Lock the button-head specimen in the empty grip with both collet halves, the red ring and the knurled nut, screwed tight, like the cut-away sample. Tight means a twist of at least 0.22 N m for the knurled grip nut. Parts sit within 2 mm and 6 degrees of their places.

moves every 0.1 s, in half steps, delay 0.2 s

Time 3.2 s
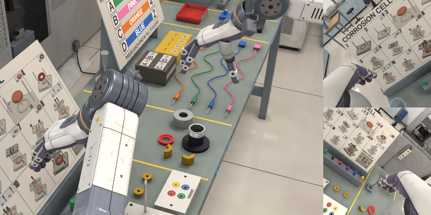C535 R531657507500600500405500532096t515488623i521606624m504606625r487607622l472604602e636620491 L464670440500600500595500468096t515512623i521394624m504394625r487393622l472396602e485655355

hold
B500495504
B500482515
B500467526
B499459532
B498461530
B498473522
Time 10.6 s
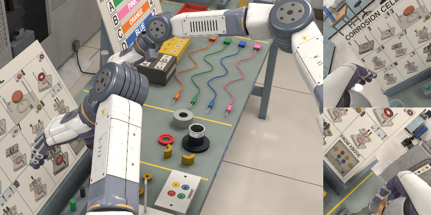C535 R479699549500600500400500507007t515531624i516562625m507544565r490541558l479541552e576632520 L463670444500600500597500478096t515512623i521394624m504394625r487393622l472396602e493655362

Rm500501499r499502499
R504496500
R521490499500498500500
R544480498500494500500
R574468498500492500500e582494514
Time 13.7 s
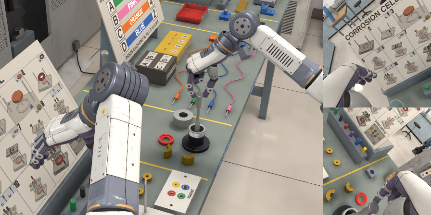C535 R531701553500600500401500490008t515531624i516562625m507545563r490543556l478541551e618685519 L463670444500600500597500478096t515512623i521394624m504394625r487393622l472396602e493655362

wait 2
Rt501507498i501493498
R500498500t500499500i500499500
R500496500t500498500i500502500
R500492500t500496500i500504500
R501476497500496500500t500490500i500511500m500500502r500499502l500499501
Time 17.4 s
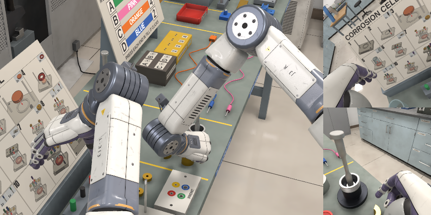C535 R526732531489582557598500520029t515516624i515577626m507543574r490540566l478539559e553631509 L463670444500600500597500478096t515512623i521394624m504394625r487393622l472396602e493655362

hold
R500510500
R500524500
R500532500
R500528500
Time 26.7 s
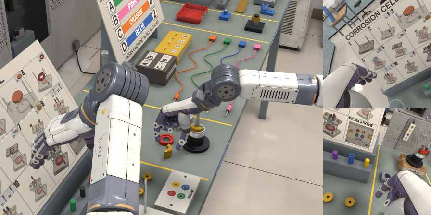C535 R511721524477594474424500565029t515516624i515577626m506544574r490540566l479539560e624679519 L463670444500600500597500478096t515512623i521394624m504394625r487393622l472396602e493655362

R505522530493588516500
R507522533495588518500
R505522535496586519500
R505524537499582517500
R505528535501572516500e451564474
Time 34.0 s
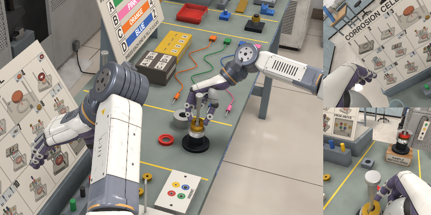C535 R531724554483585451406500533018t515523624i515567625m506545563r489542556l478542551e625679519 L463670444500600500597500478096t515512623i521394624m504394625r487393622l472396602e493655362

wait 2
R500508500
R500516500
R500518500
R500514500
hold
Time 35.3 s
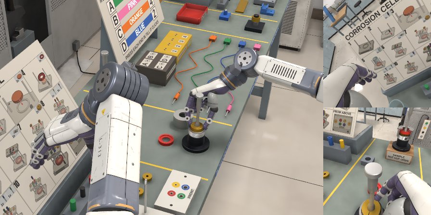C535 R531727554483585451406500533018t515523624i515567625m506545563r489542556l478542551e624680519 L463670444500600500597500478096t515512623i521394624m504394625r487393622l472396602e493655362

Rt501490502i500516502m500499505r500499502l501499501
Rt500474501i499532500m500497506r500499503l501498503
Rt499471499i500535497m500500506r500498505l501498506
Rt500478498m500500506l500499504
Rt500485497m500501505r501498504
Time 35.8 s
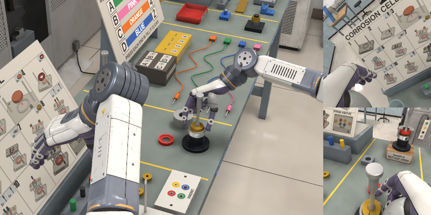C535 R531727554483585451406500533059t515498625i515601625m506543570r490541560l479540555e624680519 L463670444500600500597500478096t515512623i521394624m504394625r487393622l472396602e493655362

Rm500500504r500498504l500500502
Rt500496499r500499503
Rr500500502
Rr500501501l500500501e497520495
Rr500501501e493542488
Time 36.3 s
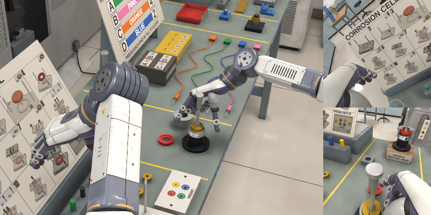C535 R531727554483585451406500533072t515488623i515606623m506544574r490539565l478540558e624680519 L463670444500600500597500478096t515512623i521394624m504394625r487393622l472396602e493655362

Rr500501501e488558481
Rl501500501e481560481
Re476562480
Rl501499501e470560479
R500500500500500500500e465558477
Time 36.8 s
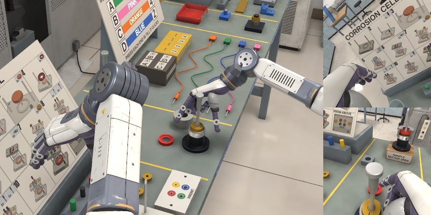C535 R531727554483585451406500533072t515488623i515606623m506544574r490540566l479540559e621693515 L463670444500600500597500478096t515512623i521394624m504394625r487393622l472396602e493655362

Re459554476
Re455552477
Re450548477
Re446542477
R500500500e441536478
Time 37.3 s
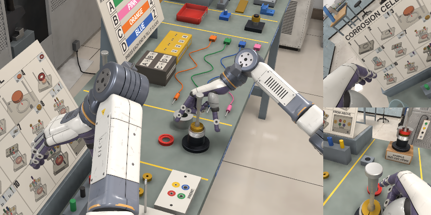C535 R531727554483585451406500533072t515488623i515606623m506544574r490540566l479539560e610707509 L463670444500600500597500478096t515512623i521394624m504394625r487393622l472396602e493655362

Re438532477
Re437528478
R499496503t500505501i500490502e437518483
R500478512500504500500t500511501i500482498e457500496
R499460524502512499500t500512501i500483497e479486511
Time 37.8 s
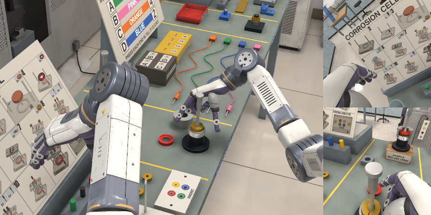C535 R531727555482585451406500533066t515491624i515600625m506544574r490540566l479539560e595715503 L463670444500600500597500478096t515512623i521394624m504394625r487393622l472396602e493655362

R491456539502530499500t500511499i500487489
R480462548502548499500t500511493i500495492
R470470554502562499500t500512486i500496493
R463476554503572498500t500506492i500497495
R461480551503576498500t499503494
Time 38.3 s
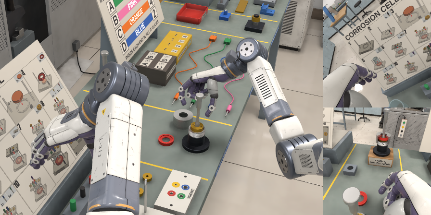C535 R526717566467586461424500565037t516511615i515582614m506544574r490540566l479539560e590713504 L463670444500600500597500478096t515512623i521394624m504394625r487393622l472396602e493655362

R459482547503578498500t500502498i500498498
R459482544502580496500t500506498i500496500m500500498r500500498l500500498
R458486538501582497500t500501500i500499500m500500499r500499500l500500499
R456490528501584497500t500503500i501497499m500500499r500500499
R456496516502584496500t500504500i501495498m500500497r500500497l500500498
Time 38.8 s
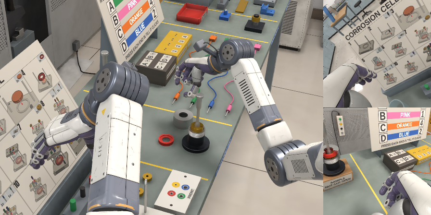C535 R516713579452587491483501599031t515515612i515578611m506544573r490540565l479539559e582716500 L463670444500600500597500478096t515512623i521394624m504394625r487393622l472396602e493655362

R457504496501586494500l501500497
R462514477500586496500t500497497i499504500m500500502r500500502l500500501
R467526452500582496500r500500502l500500502
R476536432500574496500m500500503l500500503
R485548424500570496500r500500501
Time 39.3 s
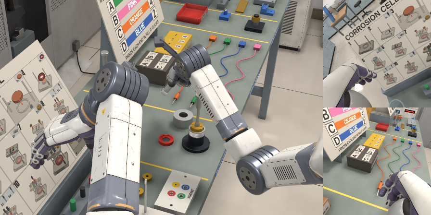C535 R507716575461589524553501585032t515514610i515579610m506544574r490540565l479539559e563716491 L463670444500600500597500478096t515512623i521394624m504394625r487393622l472396602e493655362

R494560423498566497500
R505572429499556498500
R514580437498546497500
R515578453498534497500
R511560472499520498500
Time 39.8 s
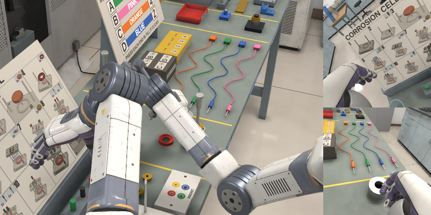C535 R509732558478590539587500549034t515513609i515580610m506544574r490540566l479539560e554720476 L463670444500600500597500478096t515512623i521394624m504394625r487393622l472396602e493655362

R506538487
hold
hold
hold
R499516498498502501500
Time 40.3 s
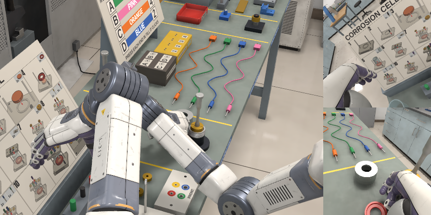C535 R510739556481590540590500544034t515513609i515580610m506544574r490540566l479539560e555723473 L463670444500600500597500478096t515512623i521394624m504394625r487393622l472396602e493655362

R499530498
R499536498
R500528500
R500516500
hold
hold
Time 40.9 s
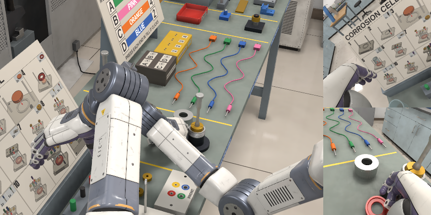C535 R510745556481590539590500543034t515513609i515580610m506544574r490540566l479539560e556723472 L463670444500600500597500478096t515512623i521394624m504394625r487393622l472396602e493655362

R500502500t501505497i501495497
R500504500
R500504500t501505498i501496498
R500504500t501505499i501495500
Rt500501500i500499500
R500500500t500503499i500497499m500500498r500500499l500500499
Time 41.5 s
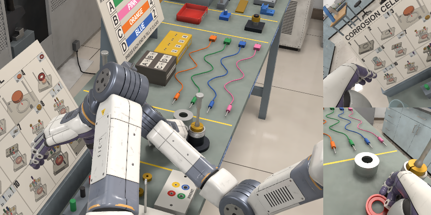C535 R510746556481590539590500543027t516518607i516576607m506544574r490540566l479539560e556724472 L463670444500600500597500478096t515512623i521394624m504394625r487393622l472396602e493655362

R500494500t500506499i501495498m500500497r500500497l501500497
R500486500i501494498m500500497
R500476500t500506499i501493498m500500497r500500497
R500470500m500500497r500500497l501500497
R500478500t501506499m500500497
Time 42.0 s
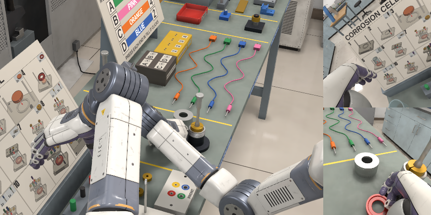C535 R510744555481590539590500543025t516519606i517574607m506544571r490540563l479539557e555723472 L463670444500600500597500478096t515512623i521394624m504394625r487393622l472396602e493655362

Rm500500497r500500497
Rm500500497r500500497l500500498
hold
Rm500500497r499501498l500501498
R501488494500492500500
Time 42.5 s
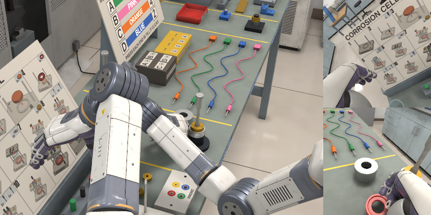C535 R510741556481590539590500543025t517519607i516574607m506544566r491540558l479539553e555723472 L463670444500600500597500478096t515512623i521394624m504394625r487393622l472396602e493655362

R502470485500478500500
R505448471500462500500m500501498r500501499l500501499
R506430461500450500500e546526497
R508418457500442500500
R510416460500438500500r500501499l500501499
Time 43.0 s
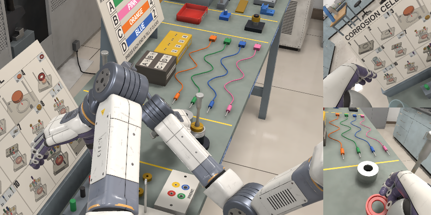C535 R510731550472590534578501563025t517519607i516574607m506545563r490541557l479541552e561727471 L463670444500600500597500478096t515512623i521394624m504394625r487393622l472396602e493655362

R515416464499436498500
R520416471500436500500
R526416481500434500500r499502499e532494544
R535420495500432500500e532486555
R546430513500432500500
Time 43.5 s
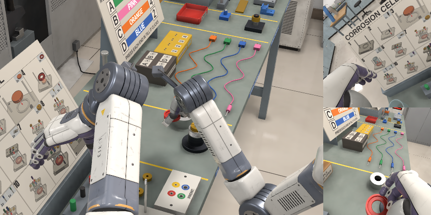C535 R514710541458590514532500595025t517519607i516574607m506545563r490542556l478542551e570729476 L463670444500600500597500478096t515512623i521394624m504394625r487393622l472396602e493655362

R559442534498436501500
R563458548500438500500
R558474551500436500500
R543498542500444500500
R525522529498458501500
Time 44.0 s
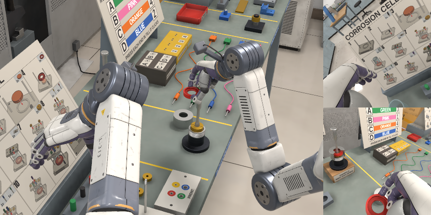C535 R527697548458590489476500597025t517519607i516574607m506545563r490543556l478542551e578722491 L463670444500600500597500478096t515512623i521394624m504394625r487393622l472396602e493655362

R510528515500476500500
R502516506500490500500
hold
hold
hold
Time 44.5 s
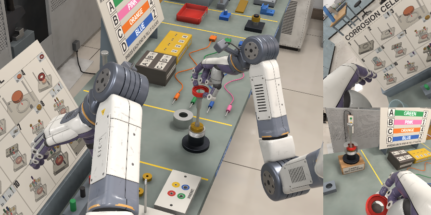C535 R531701552461590480456500590025t517519607i516574607m506545563r490543556l478542551e582722494 L463670444500600500597500478096t515512623i521394624m504394625r487393622l472396602e493655362

R500504500503500501500
R500508500504500502500
R500510500504500502500
R500512500
R500514500503500501500
R500516500
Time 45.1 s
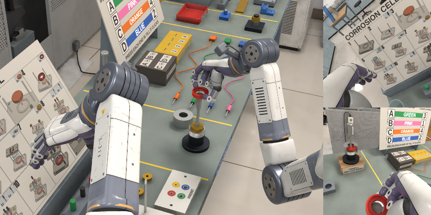C535 R531703552460590482456498590025t517519607i516574607m506545563r490543556l478542551e583723492 L463670444500600500597500478096t515512623i521394624m504394625r487393622l472396602e493655362

R501522502
R503532501
R503548501
R503558501
R500570500
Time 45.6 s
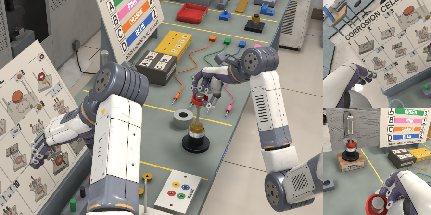C535 R531710552460590483456497590025t517519607i516574607m506545563r490543556l478542551e585727487 L463670444500600500597500478096t515512623i521394624m504394625r487393622l472396602e493655362

R497572499
R497566499
R499552498
R502530499
hold
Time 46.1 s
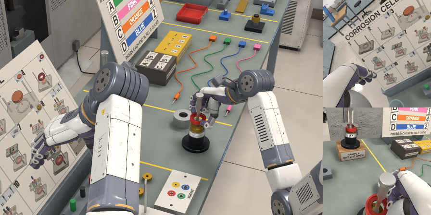C535 R531727552460590483456497590025t517519607i516574607m506545563r490543556l478542551e588732478 L463670444500600500597500478096t515512623i521394624m504394625r487393622l472396602e493655362

R500500500
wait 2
R499500498499500498500
R499502498498500497500
R498504501
R500508500497500499500
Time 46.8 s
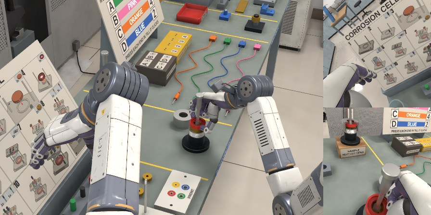C535 R531728552461590483456498590025t517519607i516574607m506545563r490543556l478542551e588733478 L463670444500600500597500478096t515512623i521394624m504394625r487393622l472396602e493655362

R500506500
hold
hold
Rt499506498i501494499
Rt500505502i500498505m500500501
Rt500497512i498510515m500499503r500499502l500500501
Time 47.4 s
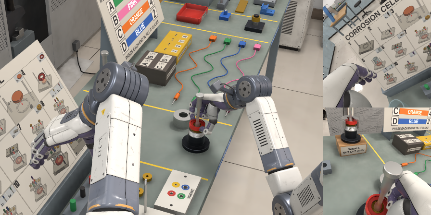C535 R530729552461590481456499590025t517519607i516574607m506545563r490543556l478542551e588733478 L463670444500600500597500478096t515512623i521394624m504394625r487393622l472396602e493655362

Rt500484517i497524516m500499506r500498504l501499502
Rt495474514i498530509m500500506r500498507l501498505
Rt498473505i501519502m500500506r500498508l501498506
Rt500484500m500500506l500499504
Ri502501500
